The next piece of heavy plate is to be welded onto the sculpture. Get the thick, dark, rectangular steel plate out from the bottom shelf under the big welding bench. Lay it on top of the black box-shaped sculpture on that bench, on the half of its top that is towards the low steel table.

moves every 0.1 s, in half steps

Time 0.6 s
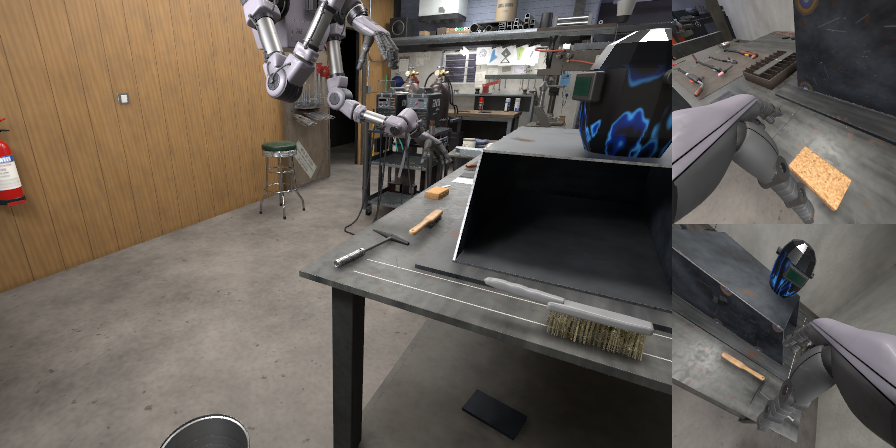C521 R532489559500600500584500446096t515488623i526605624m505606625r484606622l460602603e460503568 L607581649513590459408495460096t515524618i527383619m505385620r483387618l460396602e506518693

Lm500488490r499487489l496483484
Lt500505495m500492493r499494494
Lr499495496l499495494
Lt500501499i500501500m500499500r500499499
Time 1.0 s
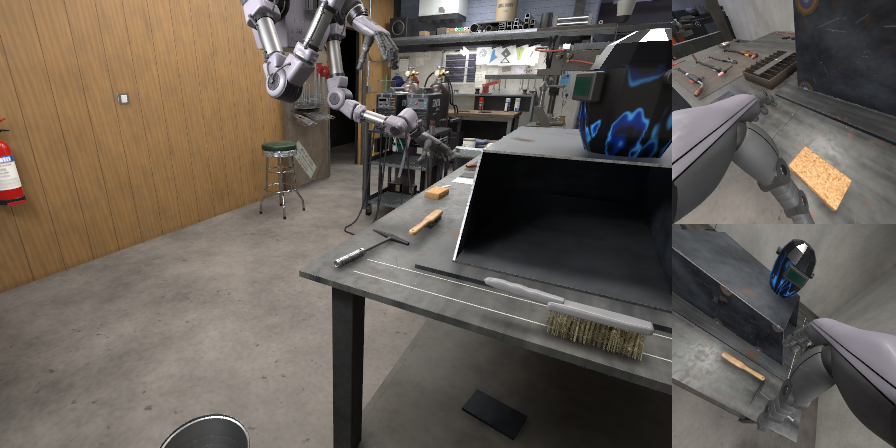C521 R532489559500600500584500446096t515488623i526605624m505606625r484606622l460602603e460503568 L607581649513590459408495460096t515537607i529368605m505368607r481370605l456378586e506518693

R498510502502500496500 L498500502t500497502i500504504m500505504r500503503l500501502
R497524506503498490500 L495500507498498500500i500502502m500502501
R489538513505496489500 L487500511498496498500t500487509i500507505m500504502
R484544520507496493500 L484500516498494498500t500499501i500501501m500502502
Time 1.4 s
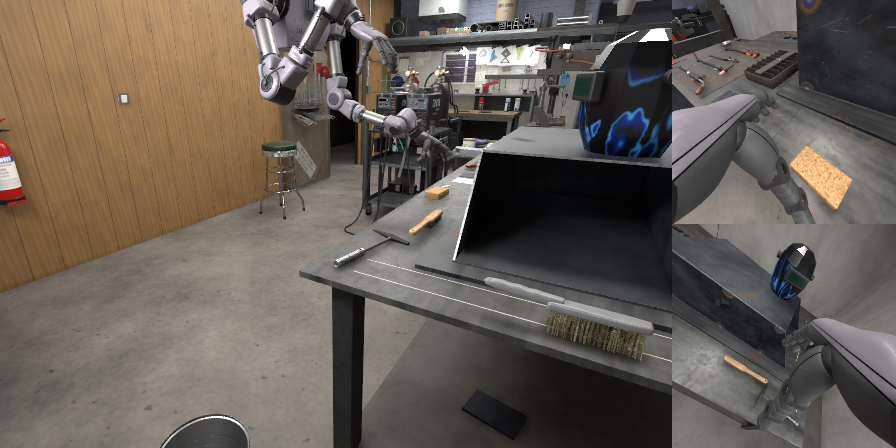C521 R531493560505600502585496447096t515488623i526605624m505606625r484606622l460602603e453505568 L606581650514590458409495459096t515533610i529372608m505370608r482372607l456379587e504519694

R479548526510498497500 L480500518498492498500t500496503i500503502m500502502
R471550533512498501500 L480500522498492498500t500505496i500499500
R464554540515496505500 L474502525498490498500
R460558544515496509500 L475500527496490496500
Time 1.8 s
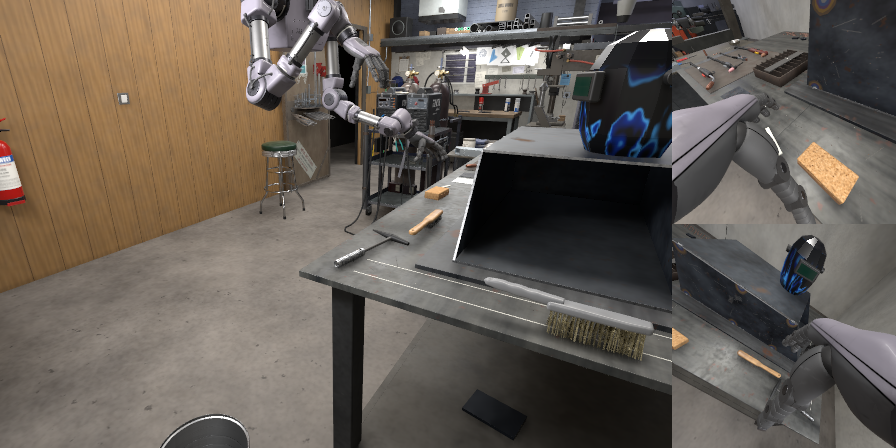C521 R526502566506599509586500448096t515488623i526605624m505606625r484606622l460602603e441509572 L602581654517589458411496455096t515532611i528374609m505372610r482372607l456379587e499519697

R457558549515496513500 L471500529496490496500
R453558551518496514500 L471498531496490498500
R449558553518496516500 L469498531496488498500
R445560556518496516500 L467498531496488498500
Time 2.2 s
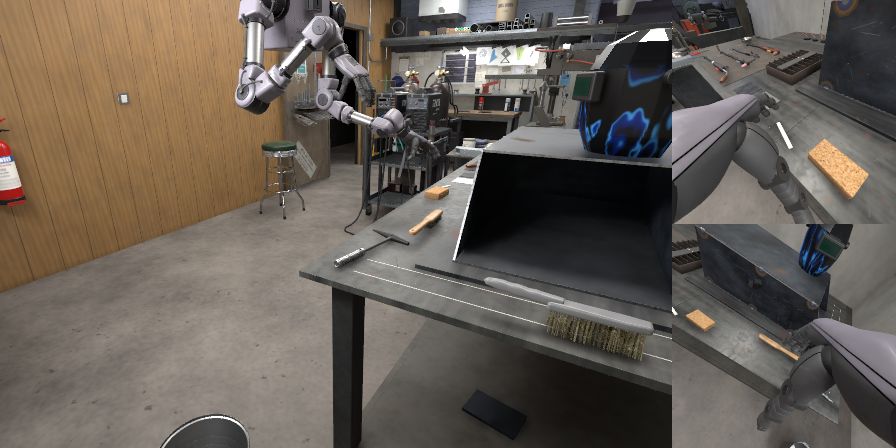C521 R515515578495598521586515452096t515488623i526605624m505606625r484606622l460602603e431512579 L596580660523587456415496447096t515534609i528373609m505372610r482372607l456379587e492520702

R440560560520496518500 L463500536496488498500
R438558561520498520500 L463498536496488498500
R438556559520498522500 L465496536496488496500
R434556561520498522500 L464496538494488497500
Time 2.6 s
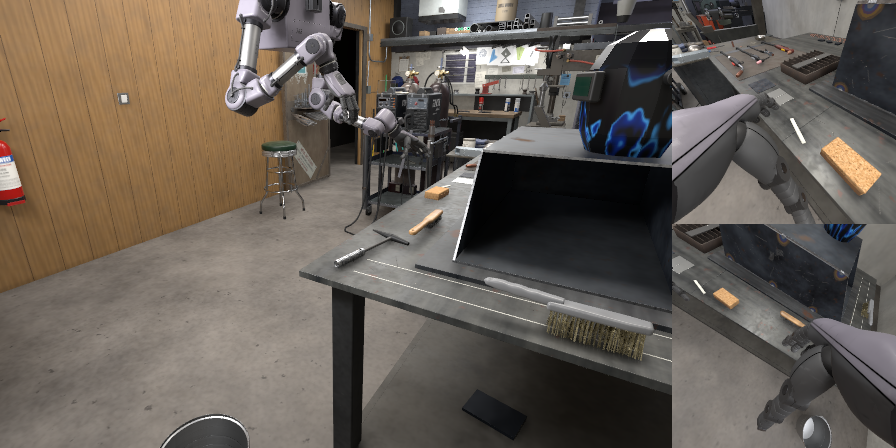C521 R502527591482592534584533457096t515488623i526605624m505606625r484606622l460602603e420515588 L589580668528585456420495440096t515534609i528373609m505372610r482372607l456379587e483519707

R432552559523498524500 L462498538494488499500
R430550561523498524500 L461496536496488498500
R430548559523500524500 L461494536496488498500
R426548562523500526500 L460496538496488498500
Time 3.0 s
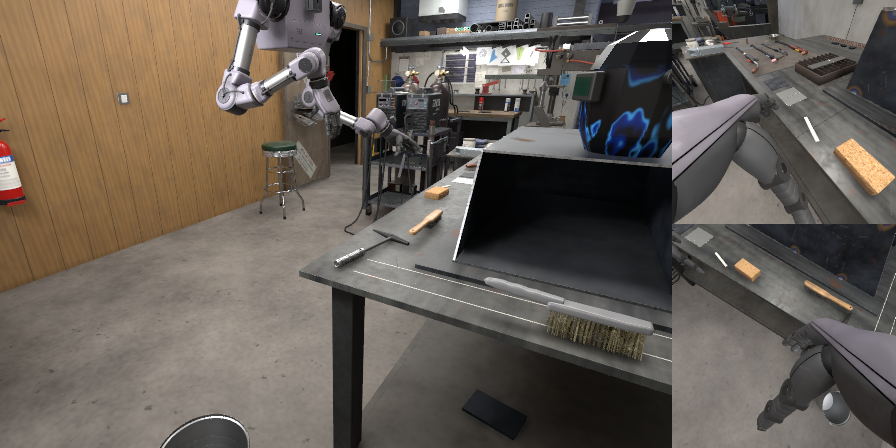C521 R487537604467581548577552464096t515488623i526605624m505606625r484606622l460602603e409514598 L581579675533583456426494434096t515534609i528373609m505372610r482372607l456379587e475517712

R424546562523500526500 L458496540496488498500
R426542562521500524500 L462494540494488499500
R422542562521502526500 L458492540494488499500
R422538562521502526500 L458492538496488498500
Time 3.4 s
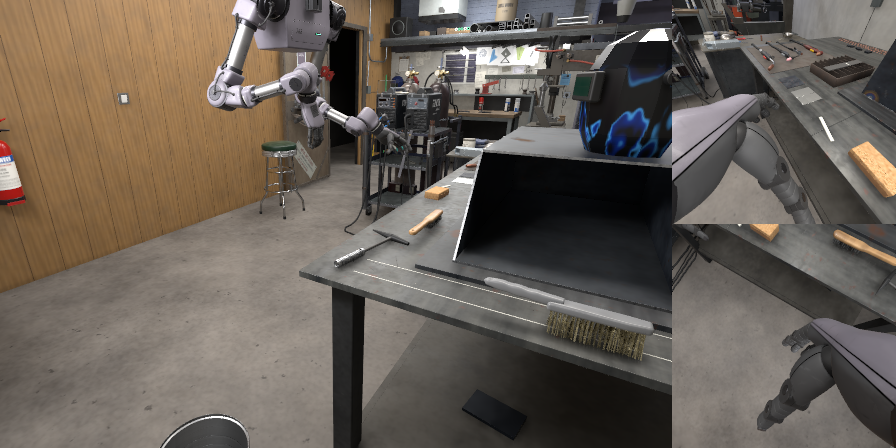C521 R473545616455568558568568472096t515488623i526605624m505606625r484606622l460602603e399511609 L574578683537581455431492428096t515534609i528373609m505372610r482372607l456379587e466514719

R422536560521502526500 L460492538496488498500
R422534560521504526500 L460492538496486500500
R418532563521504528500 L460492540496488500500
R416528563521504528500 L457492536496488498500
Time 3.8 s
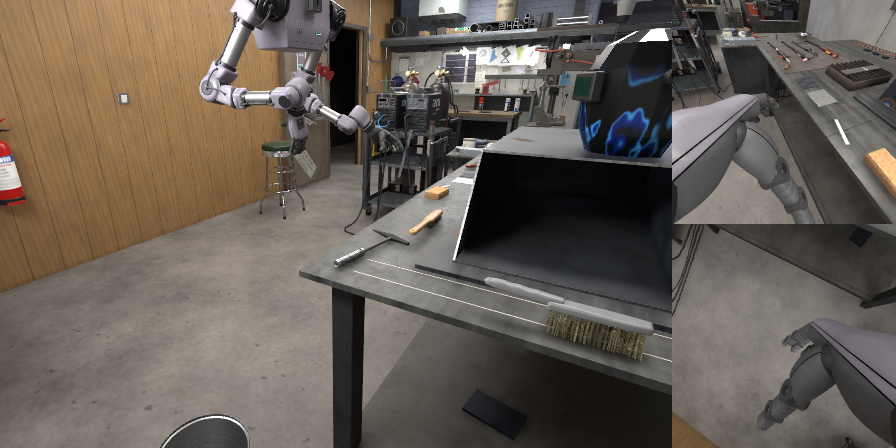C521 R454552630445546569551585484096t515488623i526605624m505606625r484606622l460602603e390506618 L564576692542580457438490422096t515534609i528373609m505372610r482372607l456379587e458509724

R416524565519504528500 L458490538496488498500
R416522563519502528500 L457490536496488498500
R414520563519502528500 L460490538496488500500
R412518563519504528500 L460490538496488500500
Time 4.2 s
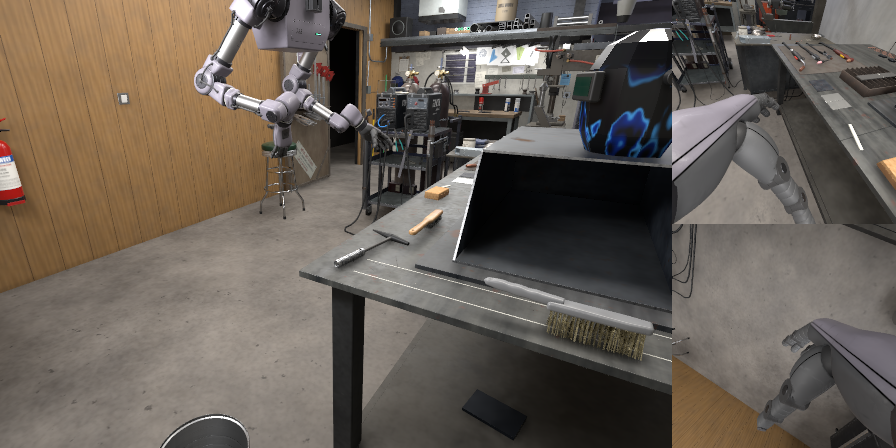C521 R437556644439524575532595496096t515488623i526605624m505606625r484606622l460602603e383500627 L556574700546578458445488417096t515534609i528373609m505372610r482372607l456379587e451504729

R414514563517504528500 L461488536496490500500
R412512563517502530500 L459488536496490498500
R416508561515502529500 L461488534496490498500
R414506561515502529500 L461490534496488500500
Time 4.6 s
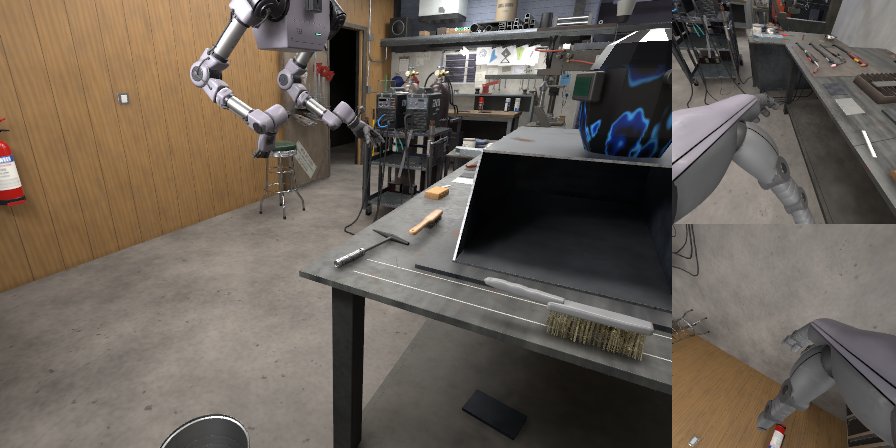C521 R419558657438502579512599507096t515488623i526605624m505606625r484606622l460602603e377493635 L548571707549577460452486414096t515534609i528373609m505372610r482372607l456379587e445497734

R417502559515502529500 L463490532498490500500
R419500558515500529500 L465490532498490500500
R423496556513500527500 L465488530498492500500
R427494554511500525500 L467488528496492500500
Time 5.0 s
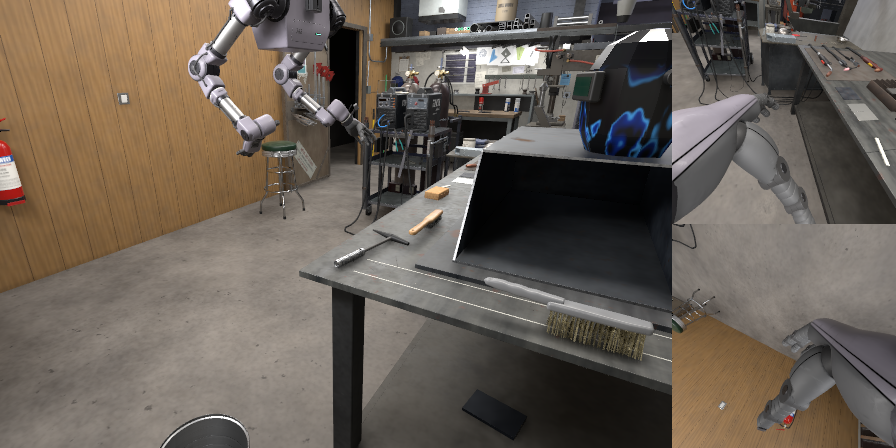C521 R402557669440481578492598517096t515488623i526605624m505606625r484606622l460602603e375488640 L540569714552576462458484411096t515534609i528373609m505372610r482372607l456379587e440491738

R431494551511500525500 L469490527496492500500
R436494547510500523500 L470490525498492500500
R444492540510498519500 L476490523498492500500
R449492535508498517500 L478492518498494500500
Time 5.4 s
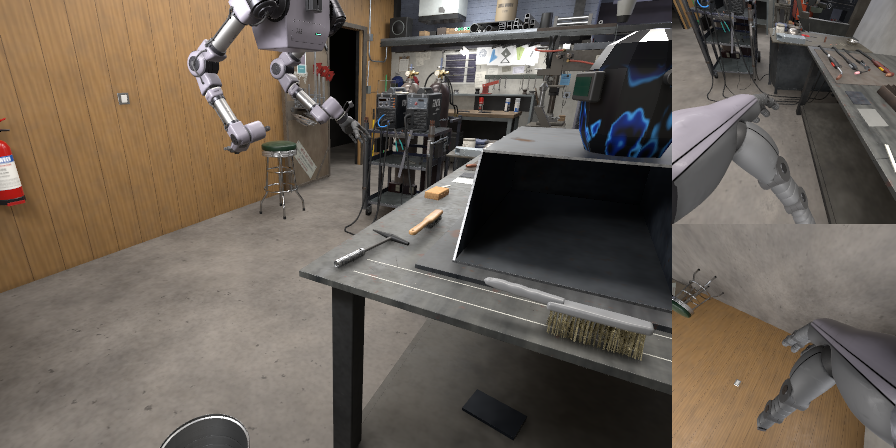C521 R390555677444467577478594524096t515488623i526605624m505606625r484606622l460602603e373484644 L535567718554576463462483409096t515534609i528373609m505372610r482372607l456379587e436485741

R459492530506498516500 L482494516498496500500
R468494523505498512500 L485496514
R481498514503500506500 L493496507500498500500
R491500507 L496498502
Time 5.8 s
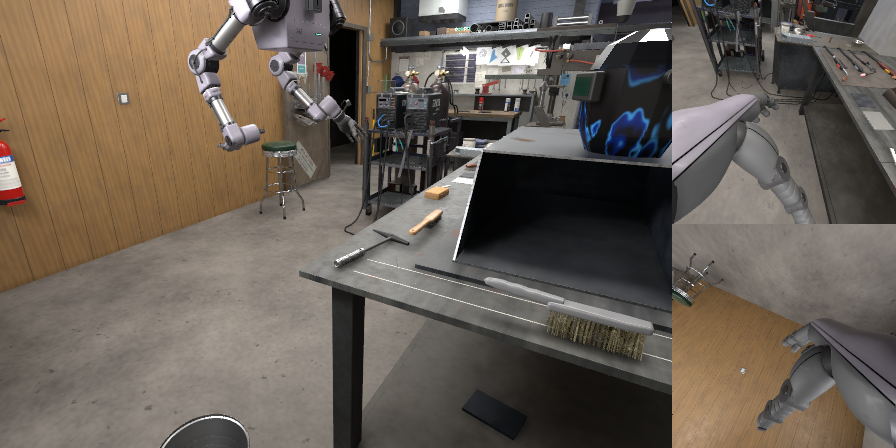C521 R382554683447458574468590528096t515488623i526605624m505606625r484606622l460602603e373483646 L531565722555576464465481408096t515534609i528373609m505372610r482372607l456379587e435482743

L498500500
hold
hold
L500502500
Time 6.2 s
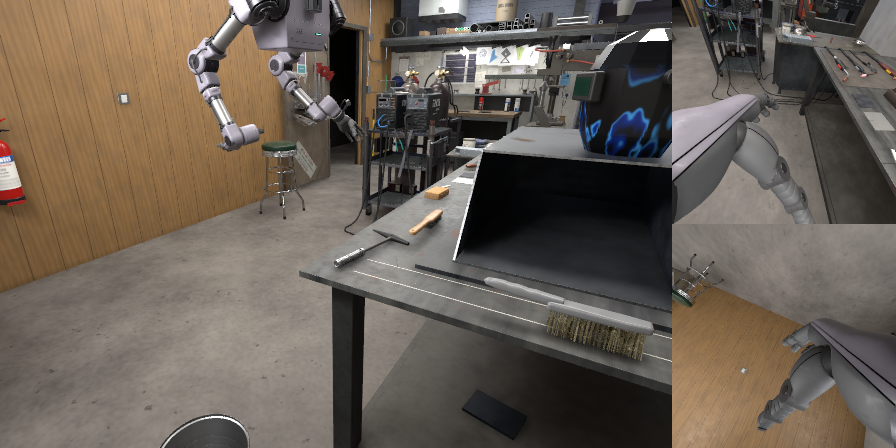C521 R382554684448459574468591528096t515488623i526605624m505606625r484606622l460602603e373482646 L531565722555576464465482408096t515534609i528373609m505372610r482372607l456379587e435482743

R500506500e500508500 L500506500e500506500
R500514500e500516500 L500514500e500514500
R502522500e500522500 L500520500e500522500
R500526500e500528500 L500526500e500526500
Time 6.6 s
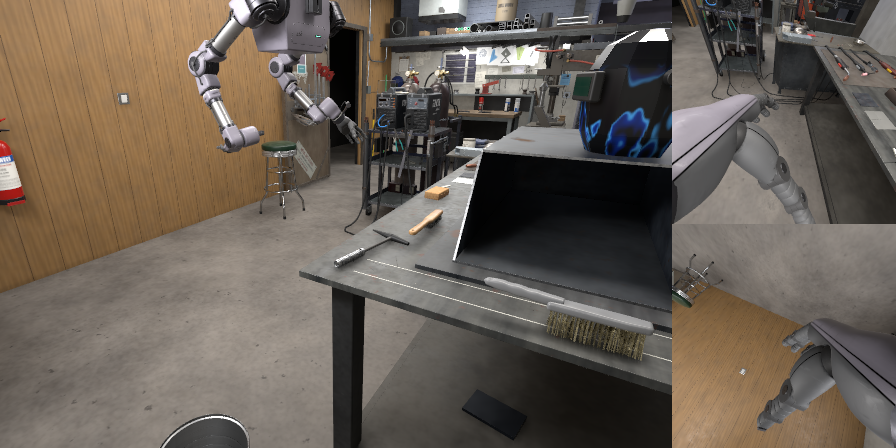C521 R382556684447459574468591528096t515488623i526605624m505606625r484606622l460602603e373485646 L531568722555576464465482408096t515534609i528373609m505372610r482372607l456379587e435485743

R500532500e500534500 L500534500e500534500
R500538500e500540500 L500540500e500540500
R500546500e502548500 L500546500e500546500
R500552500e504550500 L500550500e502548500
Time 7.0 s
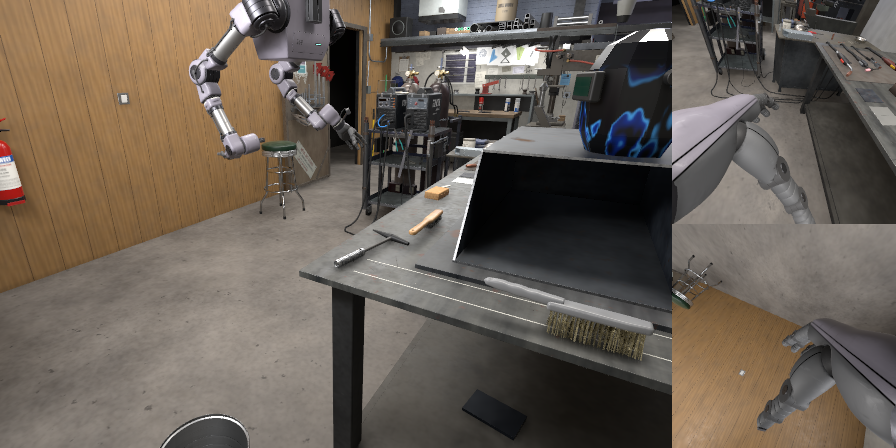C521 R382564684447459574468591528096t515488623i526605624m505606625r484606622l460602603e373493646 L531576722555576464465482408096t515534609i528373609m505372610r482372607l456379587e435493743

R500556500e506554497 L500556500e504550500
R500550500e504550500 L500550500e504546500
R500544500e502544500 L500544500e500544500
R500540500e500542500 L500542500e500542500
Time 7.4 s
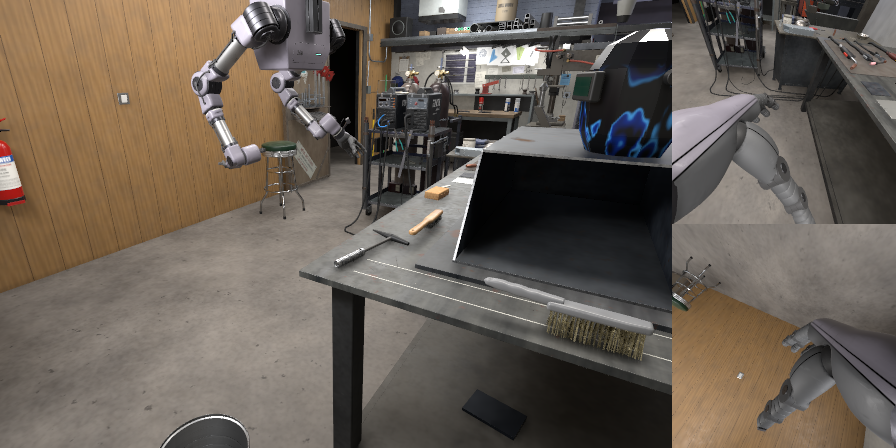C521 R382574684448458574468591528096t515488623i526605624m505606625r484606622l460602603e374503646 L531586722555576464465482408096t515534609i528373609m505372610r482372607l456379587e435502743

R500542500e500542500 L500542500e500542500
R500544500e502544500 L500544500e500544500
R500542500e500544500 L500542500e498542500
R500542500e500544500 L500542500e500544500
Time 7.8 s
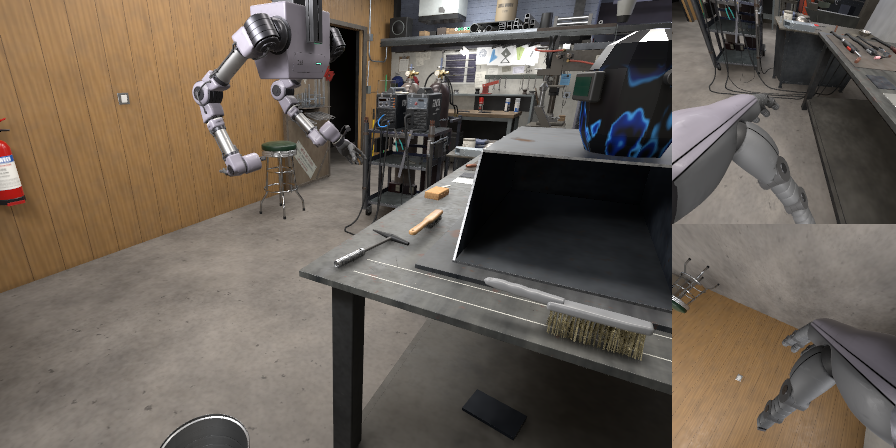C521 R382582684447459574468591528096t515488623i526605624m505606625r484606622l460602603e374512646 L531594722555576464465482408096t515534609i528373609m505372610r482372607l456379587e435511743

R500542500e500544500 L500542500e498544500
R500544498e500546500 L500544500e500544500
R500544500e500546500 L500544500e500544500
R500542500e500544500 L500542500e500544500
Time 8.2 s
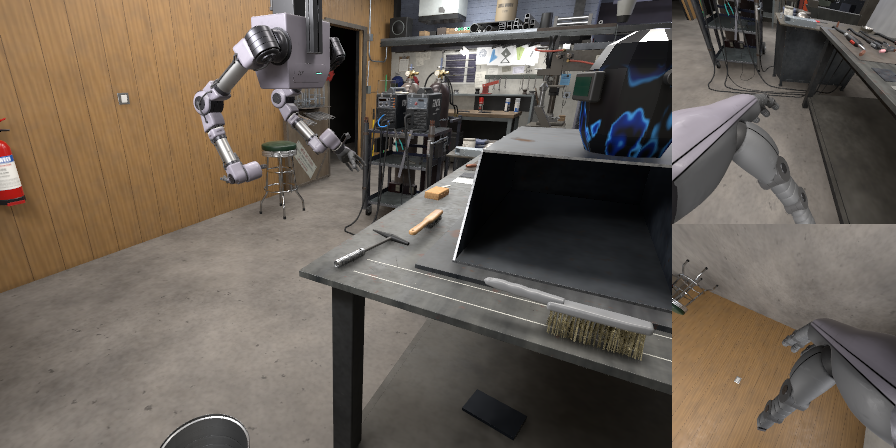C521 R382592683447459574468591528096t515488623i526605624m505606625r484606622l460602603e374521646 L531604722555576464465482408096t515534609i528373609m505372610r482372607l456379587e435520743

R500544500e502546500 L500544500e500544500
R500546500e502546500 L500546500e500544500
R500544500e502544500 L500542498e500542500
R500542500e500544500 L500542500e500542500
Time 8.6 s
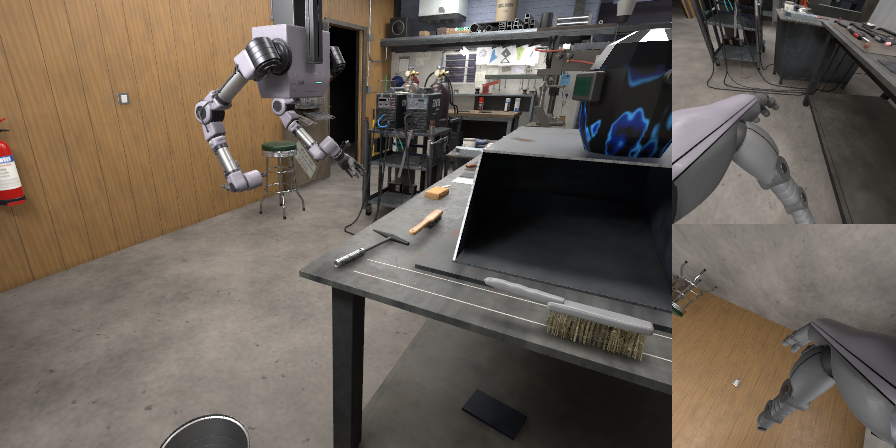C521 R382601683447459574468591528096t515488623i526605624m505606625r484606622l460602603e374530646 L531613722555576464465482408096t515534609i528373609m505372610r482372607l456379587e435529743

R500542500e500544500 L500542500e500544500
R500542500e500544500 L500542500e500544500
R500542500e500542502 L500542500e500542500
R500540500e500542500 L500542500e500542500
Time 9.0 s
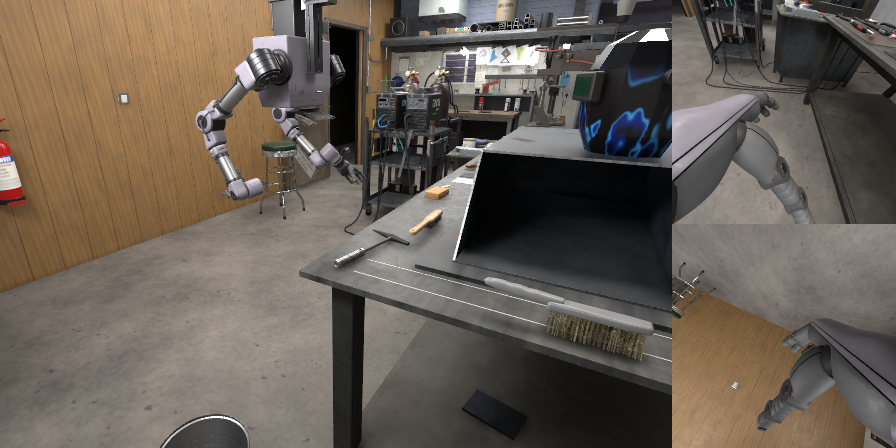C521 R382610683447459574468591528096t515488623i526605624m505606625r484606622l460602603e374539646 L531622722555576464465482408096t515534609i528373609m505372610r482372607l456379587e435538743

R500542500e500542500 L500542500e500542500
R500540500e500542500 L500542500e500542500
R500538500e500540500 L500538500e500540500
R500544500e502544500 L500544500e500542500
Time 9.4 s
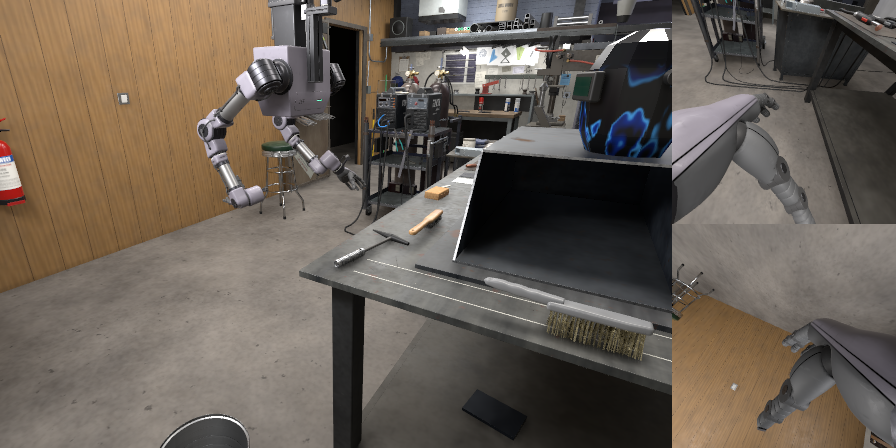C521 R382617683448459574468591528096t515488623i526605624m505606625r484606622l460602603e374547646 L531630722555576464465482408096t515534609i528373609m505372610r482372607l456379587e435546743

R500544500e502544500 L500542500e500542500
R500542500e500544500 L500542500e500542500
R500540500e500542502 L500540500e498542500
R498542500e500544500 L500544500e500544500
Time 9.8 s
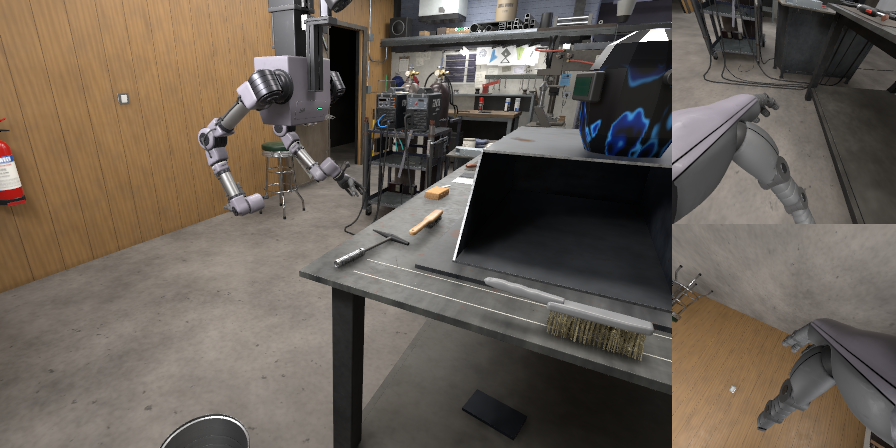C521 R382627684448459574468591528096t515488623i526605624m505606625r484606622l460602603e374556646 L531639722555576464465482408096t515534609i528373609m505372610r482372607l456379587e435555743

R500542500e500544500 L500542500e500542500
R500544500e502544500 L500544500e500542500
R500542500e502544500 L500542500e500542500
R500542500e500542500 L500542500e500542500
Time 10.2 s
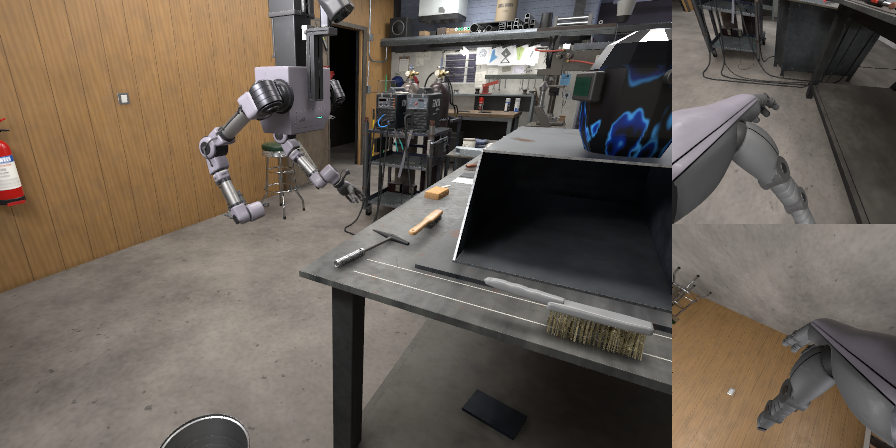C521 R382636683447459574468591528096t515488623i526605624m505606625r484606622l460602603e374564646 L531648722555576464465482408096t515534609i528373609m505372610r482372607l456379587e435564743

R500542500e500542500 L500540500e500542500
R500542500e500542500 L500542500e500542500
R500540500e500542500 L500540500e500542500
R500540500e500542500 L500540500e500542500
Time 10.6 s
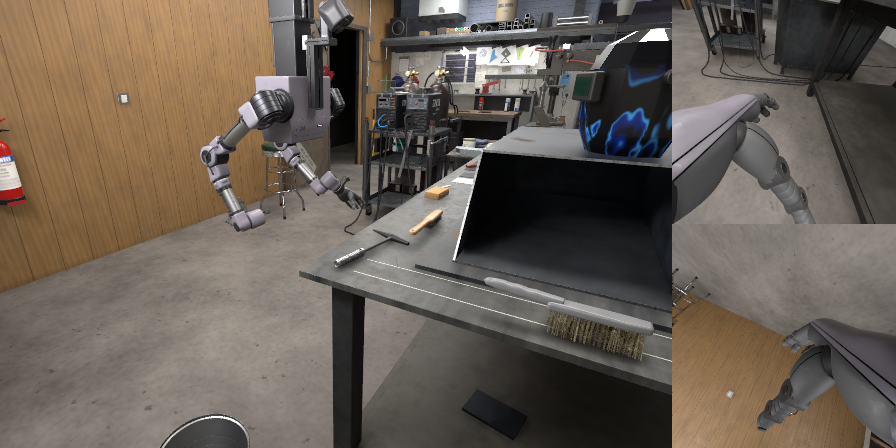C521 R382645683447459574468591528096t515488623i526605624m505606625r484606622l460602603e374573646 L531656722555576464465482408096t515534609i528373609m505372610r482372607l456379587e435572743

R500538500e500542502 L500540500e498540500
R500536500e498538502 L500536500e498540500
R500528500e496534502 L500528500e496534500
R500522500e496526502 L500520500e496524500
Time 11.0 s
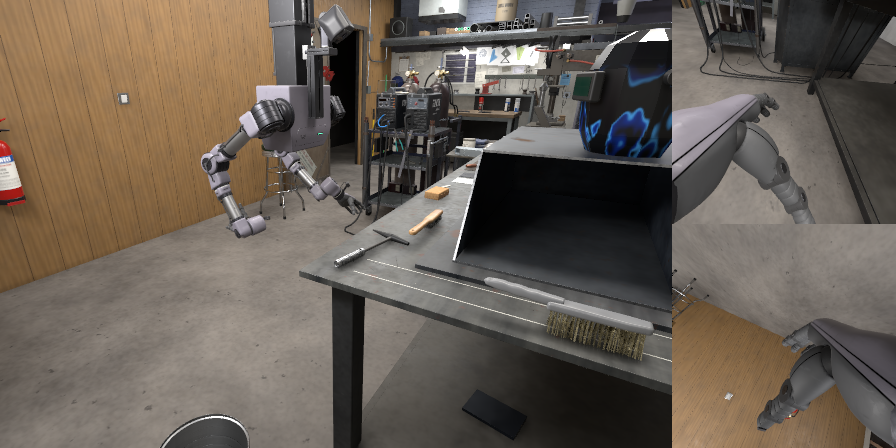C521 R382652683447459574468591528096t515488623i526605624m505606625r484606622l460602603e373580646 L531664722555576464465482408096t515534609i528373609m505372610r482372607l456379587e435580743

R500514500e500516500 L498514500e498514500
L500508500
hold
hold
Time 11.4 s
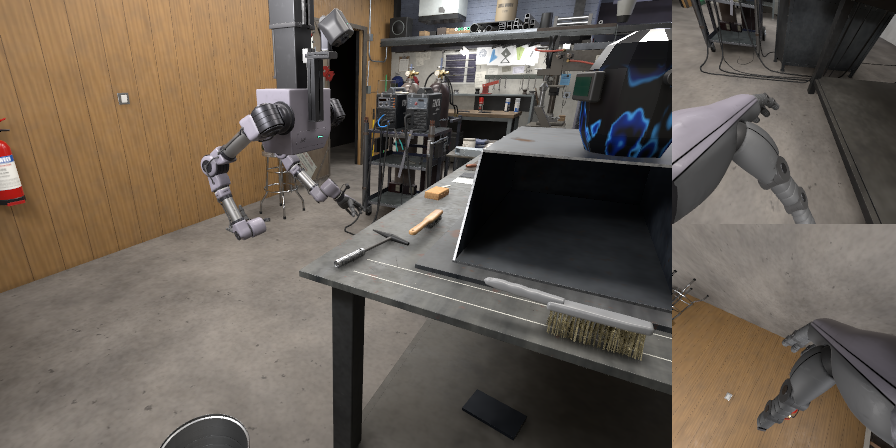C521 R382653683447459574468591528096t515488623i526605624m505606625r484606622l460602603e373582646 L531665722555576464465482408096t515534609i528373609m505372610r482372607l456379587e435582743

hold
R500502500
R500506500e500508500 L500506500e500506500
R500514500e500516500 L500514500e500514500
R500522500e500524500 L500522500e500522500
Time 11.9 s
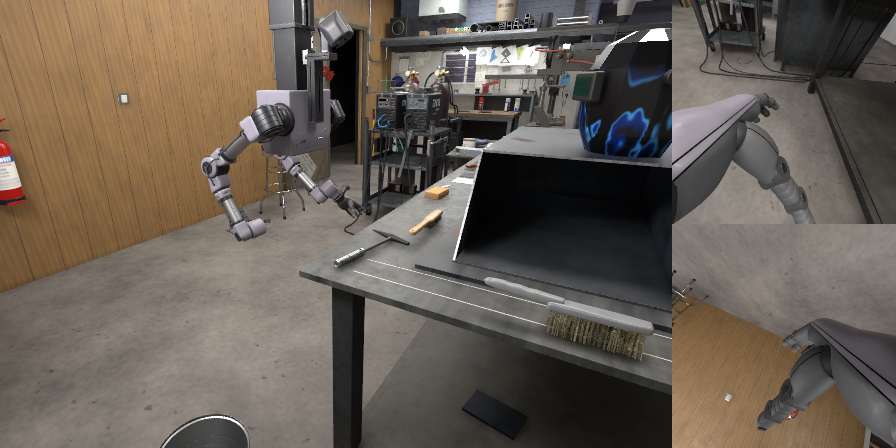C521 R382655683447459574468591528096t515488623i526605624m505606625r484606622l460602603e373584646 L531667722555576464465482408096t515534609i528373609m505372610r482372607l456379587e435583743

R500528500e500530500 L500528500e500528500
R500536500e500538500 L500536500e500536500
R500544500e502544500 L500544500e500542500
R500550500e504548500 L500550500e502546502
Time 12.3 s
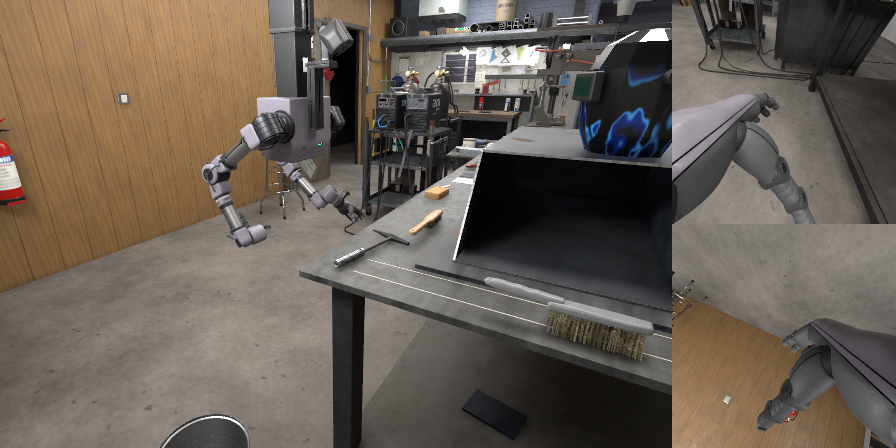C521 R382663683447459574468591528096t515488623i526605624m505606625r484606622l460602603e373591646 L531675722555576464465482408096t515534609i528373609m505372610r482372607l456379587e435590743

R500554500e506552497 L500554500e504548502
R500548500e504548500 L500548500e502544500
R500544500e502544500 L500544500e500542500
R500542500e500542500 L500542500e500542500
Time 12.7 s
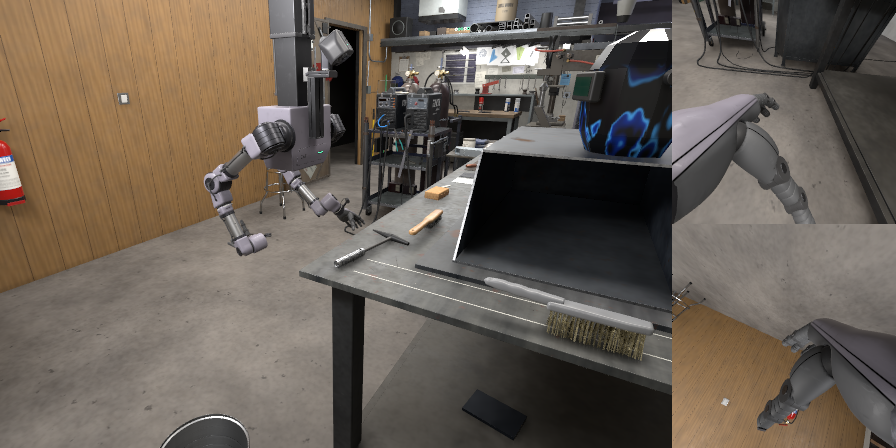C521 R382672683448458574468591528096t515488623i526605624m505606625r484606622l460602603e374601646 L531684722555576464465482408096t515534609i528373609m505372610r482372607l456379587e435600743

R500542500e500542500 L500542500e500542500
R500542500e500544500 L500542500e500542500
R500540500e500542500 L500540500e498542500
R500544500e500544500 L500544500e500544500
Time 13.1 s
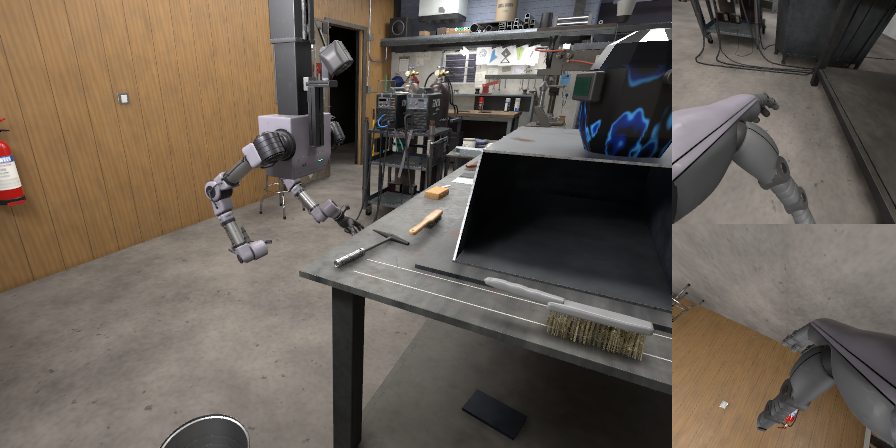C521 R382682683448459574468591528096t515488623i526605624m505606625r484606622l460602603e374609646 L531694722555576464465482408096t515534609i528373609m505372610r482372607l456379587e435608743

R498542500e500544500 L500542500e500542500
R500542500e500542500 L500542500e500542500
R500540500e500542500 L500542500e500542500
R500540500e500542500 L500540500e500540500
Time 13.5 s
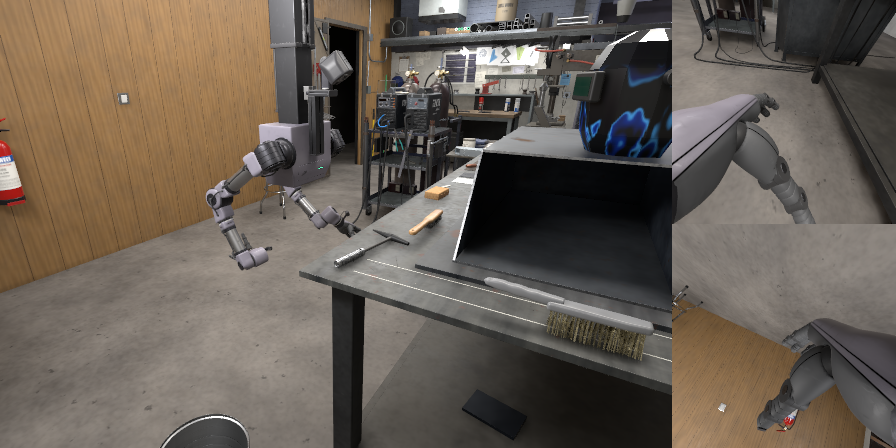C521 R382689683447459574468591528096t515488623i526605624m505606625r484606622l460602603e374618646 L531701722555576464465482408096t515534609i528373609m505372610r482372607l456379587e435617743

R500542500e500542500 L500542500e500542500
R500542500e500544500 L500540500e500542500
R500546500e502546500 L500546500e500544500
R500544500e502544500 L500544500e500544500
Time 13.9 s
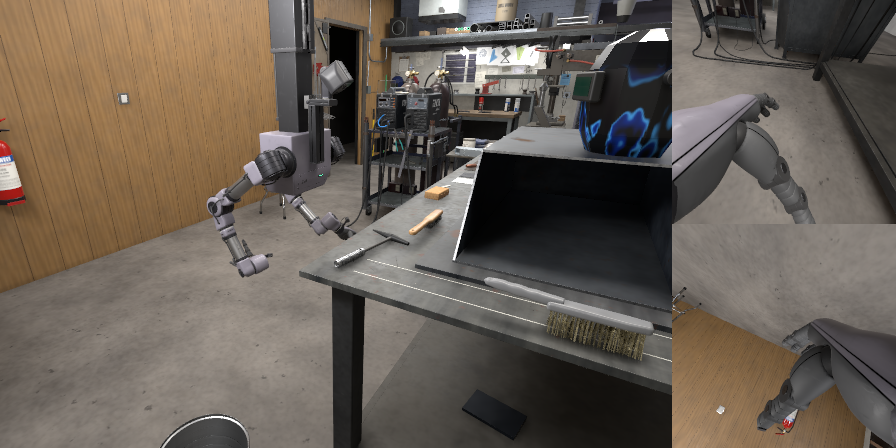C521 R382699684447459574468591528096t515488623i526605624m505606625r484606622l460602603e374626646 L531711722555576464465482408096t515534609i528373609m505372610r482372607l456379587e435626743

R500542500e500544500 L500544500e500542500
R500540500e500542500 L500540500e498540500
R500540500e500542500 L500540500e498542500
R500544500e500544500 L500542500e500544500
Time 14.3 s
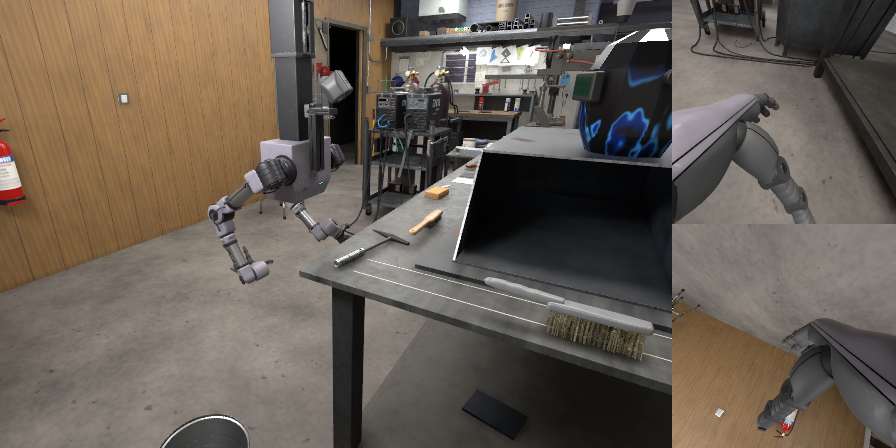C521 R382708684447459574468591528096t515488623i526605624m505606625r484606622l460602603e374635646 L531720722555576464465482408096t515534609i528373609m505372610r482372607l456379587e435634743

R500546500e502546500 L500546500e500546500
R500544500e500544500 L500544500e500544500
R500542500e500544500 L500544500e500544500
R500542500e500544500 L500542500e500542500
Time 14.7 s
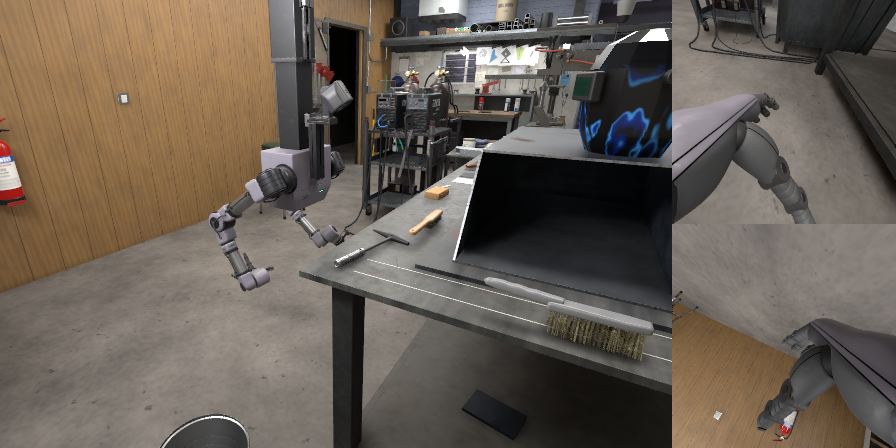C521 R382717684447459574468591528096t515488623i526605624m505606625r484606622l460602603e374644646 L531729722555576464465482408096t515534609i528373609m505372610r482372607l456379587e435644743

R500542500e500542500 L500542500e500542500
R500544500e502544500 L500542500e500542500
R500540500e500542500 L500540500e500540500
R500540500e500542500 L500540500e500540500
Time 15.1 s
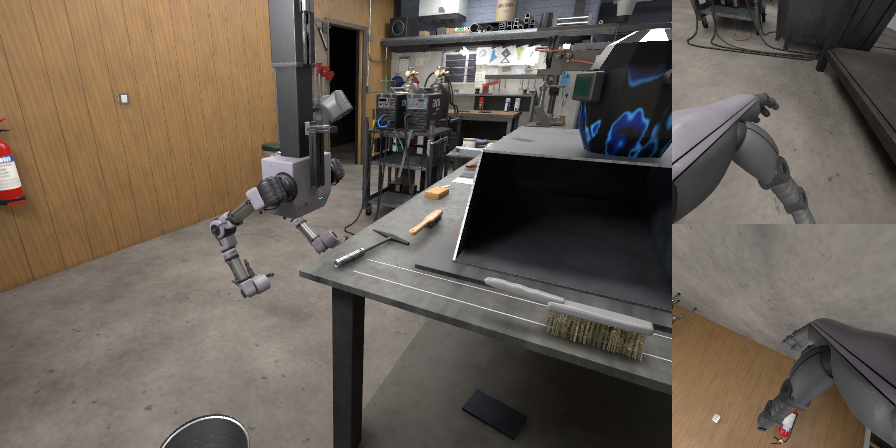C521 R382725684447459574468591528096t515488623i526605624m505606625r484606622l460602603e374653646 L531737722555576464465482408096t515534609i528373609m505372610r482372607l456379587e435652743

R500542500e500542500 L500542500e500542500
R500540500e500542500 L500540500e500540500
R500540500e500542500 L500540500e500540500
R500538500e498540500 L500540500e498540500
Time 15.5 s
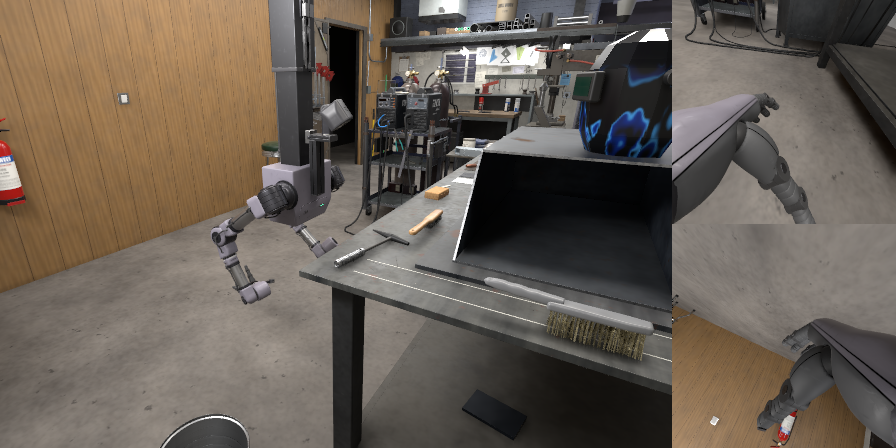C521 R382734684447459574468591528096t515488623i526605624m505606625r484606622l460602603e374661646 L531746722555576464465482408096t515534609i528373609m505372610r482372607l456379587e435661743

R500532500e496536502 L500532500e496536500
R500526500e496530502 L500524500e494530501
R500518500e498520500 L498516500e496520500
L498510500
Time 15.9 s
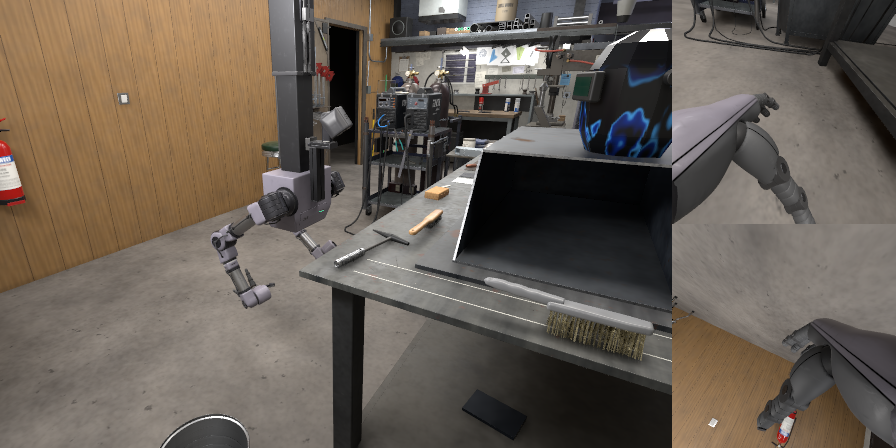C521 R382738684447459574468591528096t515488623i526605624m505606625r484606622l460602603e373667646 L531750722555576464465482408096t515534609i528373609m505372610r482372607l456379587e434667743

L500504500
hold
R500502500
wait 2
B502498499
B506493496
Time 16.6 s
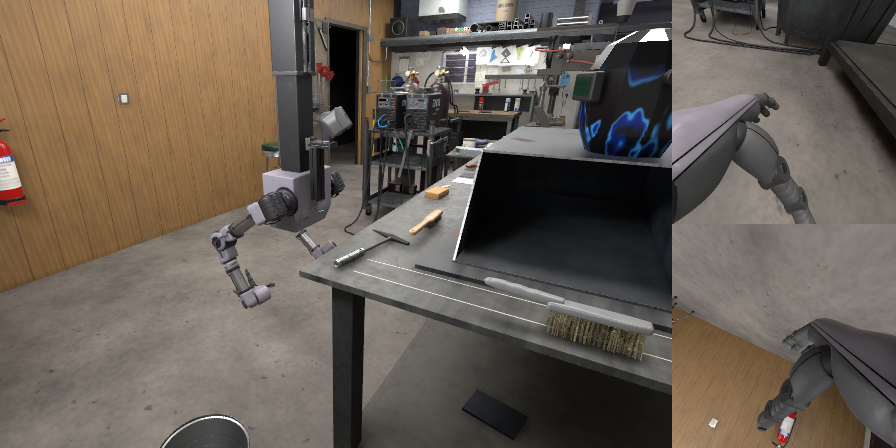C521 R382738684448459574468591528096t515488623i526605624m505606625r484606622l460602603e373667646 L531750722555576464465482408096t515534609i528373609m505372610r482372607l456379587e435667743

B511487492
B517480489
B523474485
B528467482
